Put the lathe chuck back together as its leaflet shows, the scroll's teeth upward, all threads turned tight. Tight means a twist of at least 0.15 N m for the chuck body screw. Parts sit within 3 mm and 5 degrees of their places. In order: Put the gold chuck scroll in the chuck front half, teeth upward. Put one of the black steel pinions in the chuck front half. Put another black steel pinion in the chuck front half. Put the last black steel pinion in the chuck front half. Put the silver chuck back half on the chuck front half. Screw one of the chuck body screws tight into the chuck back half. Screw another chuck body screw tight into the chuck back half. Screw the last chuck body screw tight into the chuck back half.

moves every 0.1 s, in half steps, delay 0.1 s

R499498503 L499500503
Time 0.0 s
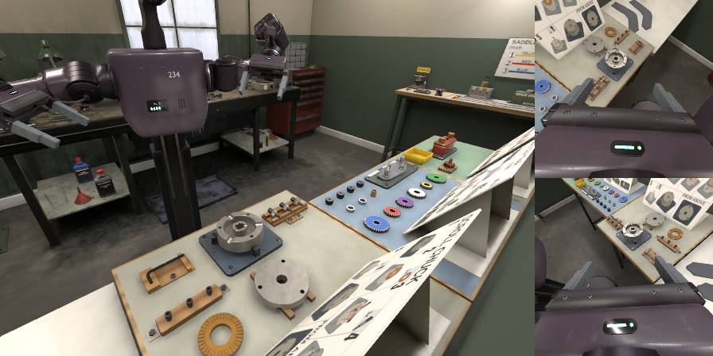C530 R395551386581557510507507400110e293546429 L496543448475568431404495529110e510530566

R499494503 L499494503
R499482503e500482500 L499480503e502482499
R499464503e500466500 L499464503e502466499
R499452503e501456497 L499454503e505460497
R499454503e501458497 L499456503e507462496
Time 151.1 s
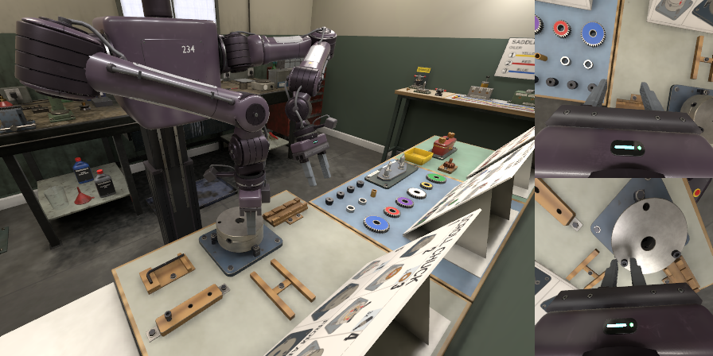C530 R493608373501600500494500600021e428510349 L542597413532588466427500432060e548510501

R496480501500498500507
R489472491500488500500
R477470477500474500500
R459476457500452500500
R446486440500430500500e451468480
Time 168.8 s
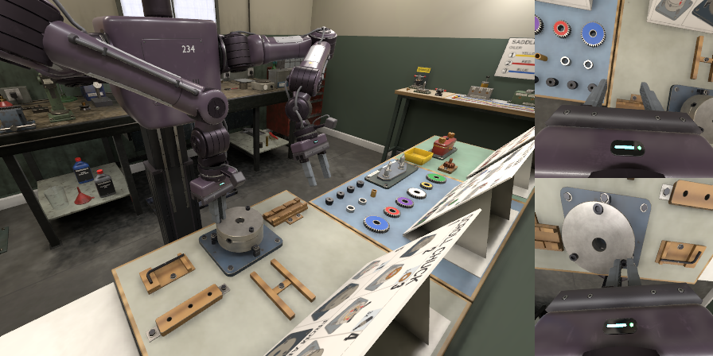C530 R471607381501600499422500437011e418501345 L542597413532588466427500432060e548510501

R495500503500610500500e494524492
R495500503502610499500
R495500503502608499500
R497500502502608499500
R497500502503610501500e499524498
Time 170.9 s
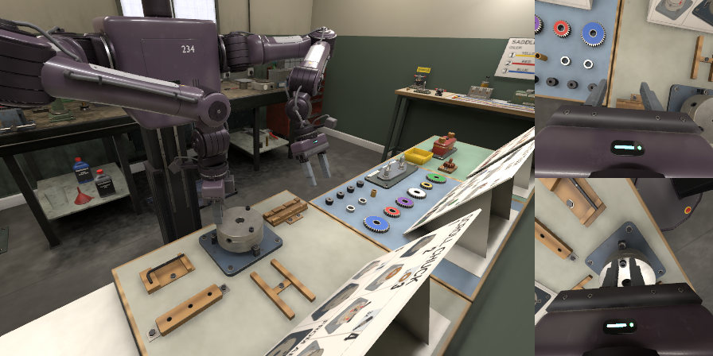C530 R471608382500600499489501599019e415511343 L542597413532588466427500432060e548510501

R497498499500412500500
R497498502500394500500e505476504
R496500501500390500500
R497500499500390500500e506474506
R498498501500390500500
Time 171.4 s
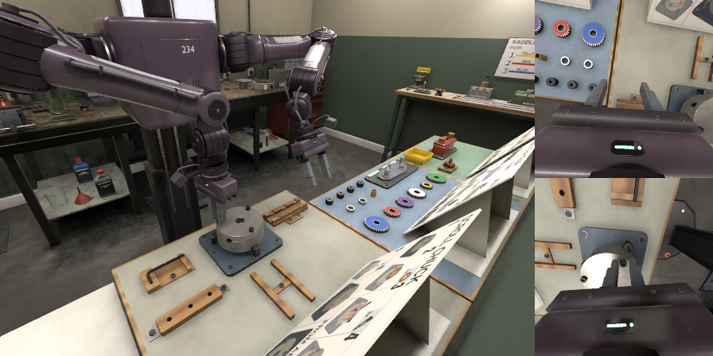C530 R471608381500600500418500558019e416507343 L542597413532588466427500432060e548510501

R498498501500390500500
R496498501500392500500e508472509
R497498499500392500500
R497500499500390500500
R497500502500390500500e512472514
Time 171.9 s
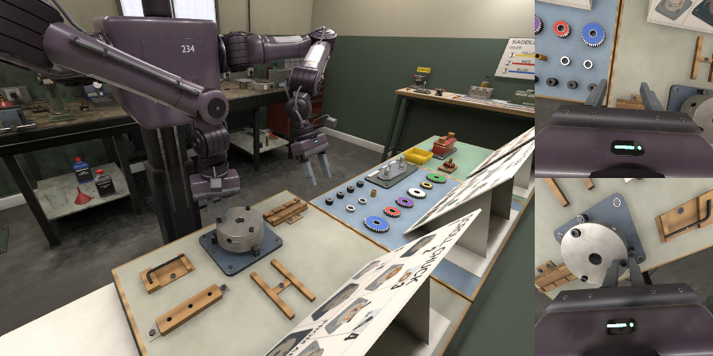C530 R471608381500600500409500458019e419499346 L542597413532588466427500432060e548510501

R496498501500390500500
R497498499500392500500
R497498499500392500500e514472517
R497498499499390498500
R498498501500390500500
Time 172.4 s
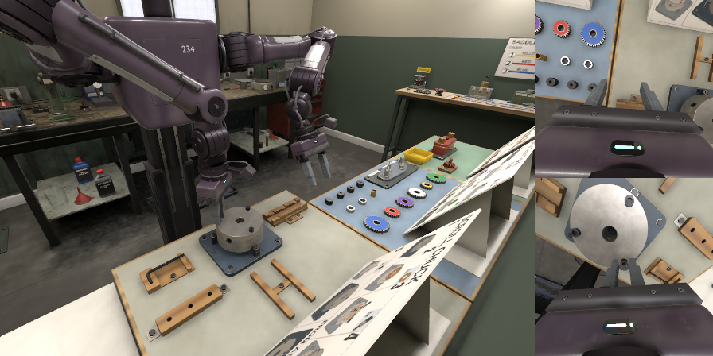C530 R471607381500600499502499400019e422490351 L542597413532588466427500432060e548510501

R497500502500392500500e514472522
R497500499500392500500e509482513
R497498499500390500500e504494507
R497498499500398500481e502498503
R496498501500438500500
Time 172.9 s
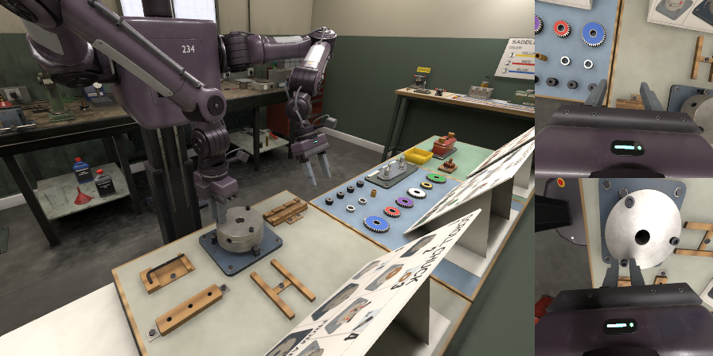C530 R471608381500600499586499449019e424485354 L542597413532588466427500432060e548510501

R497500502500478500500
R498500501
hold
hold
R497500502500508500500
R497500502500548500500
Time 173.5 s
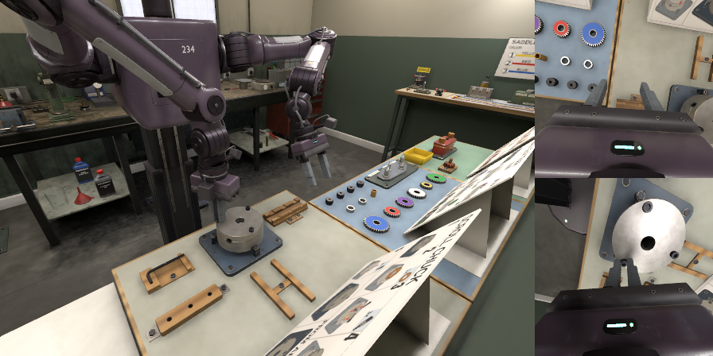C530 R471608381500600499590499457011e424485354 L542597413532588466427500432060e548510501

R497500502502588499500
R497500502502606499500
R497500502502610499500
R497500502502610499500
R497500502500610500500e492528484
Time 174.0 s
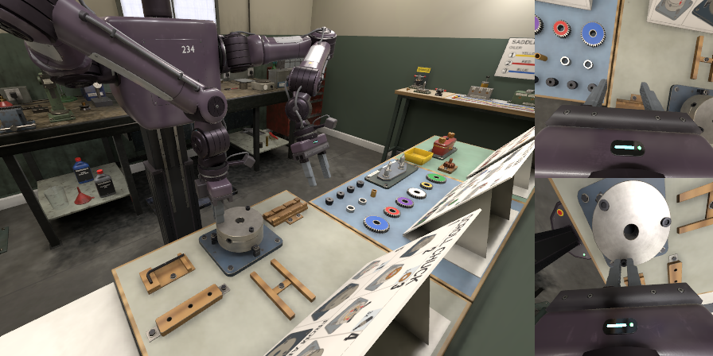C530 R471608381500600500526500404011e421494349 L542597413532588466427500432060e548510501

R497500502500610500500
R497500502500610500500
R496500501502610499500e491528489
R496500501502610499500
R496500501500610500500
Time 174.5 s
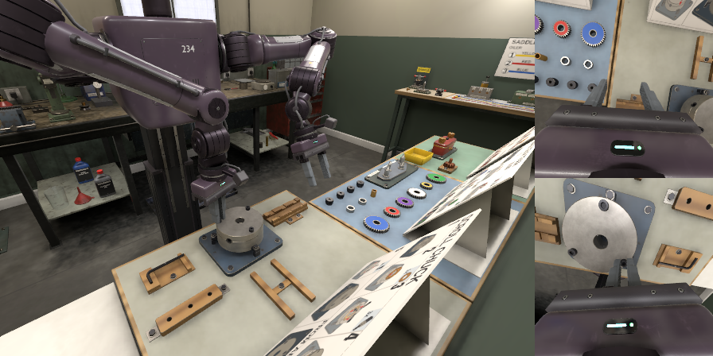C530 R471608381500600500429500429011e418501345 L542597413532588466427500432060e548510501

R496500501500608500500
R496500501500608500500
R496500501500610500500e497524495
R496500501500610500500
R496500501500610500500
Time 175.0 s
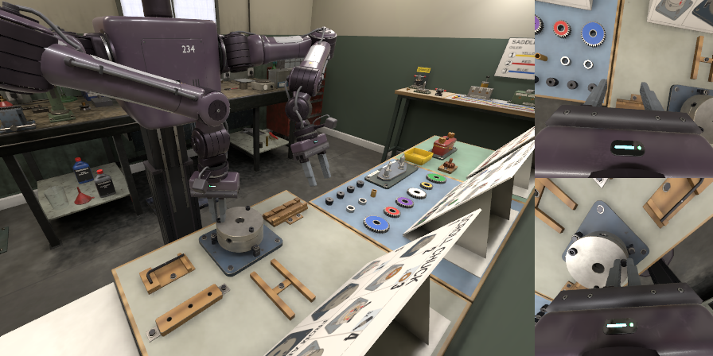C530 R471608381500600500403500526011e416508343 L542597413532588466427500432060e548510501

R496500501500610500500e494520494
R496500501500610500500e504500502
R496500501500610500500e504498502
R496500501500600500500
R496500501500562500500
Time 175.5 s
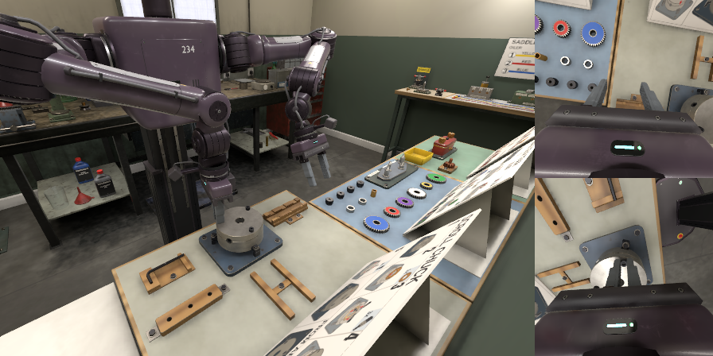C530 R471608381500600500464500593011e416510343 L542597413532588466427500432060e548510501

R496500501500522500500
hold
hold
R496500501500500500510
R496500501500500500508
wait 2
